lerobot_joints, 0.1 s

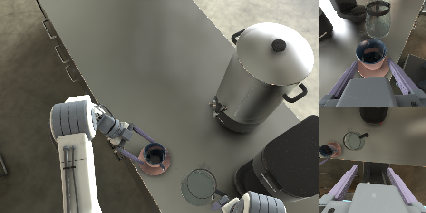R joints -43 22 93 0 65 43, 599 113 348, 0 0 -100, 0 -100 0, 80. L joints 68 66 93 -133 -63 19, 559 449 78, 44 -63 -64, -82 -57 -1, 80. Torso joints 893. Camera 426 171 1084, 24 36 -90, 85 -52 2
{"right_j1.pos": -43.1, "right_j2.pos": 22.3, "right_j3.pos": 93.0, "right_j4.pos": 0.0, "right_j5.pos": 64.7, "right_j6.pos": 43.1, "right_grip.pos": 100, "left_j1.pos": 67.6, "left_j2.pos": 66.0, "left_j3.pos": 93.4, "left_j4.pos": -133.3, "left_j5.pos": -62.9, "left_j6.pos": 19.2, "left_grip.pos": 100, "t1.pos": 893.1}

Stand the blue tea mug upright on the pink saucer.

{"right_j1.pos": -43.1, "right_j2.pos": 22.3, "right_j3.pos": 93.0, "right_j4.pos": 0.0, "right_j5.pos": 64.7, "right_j6.pos": 43.1, "right_grip.pos": 100, "left_j1.pos": 69.7, "left_j2.pos": 61.3, "left_j3.pos": 93.3, "left_j4.pos": -136.6, "left_j5.pos": -66.9, "left_j6.pos": 22.3, "left_grip.pos": 100, "t1.pos": 893.1}
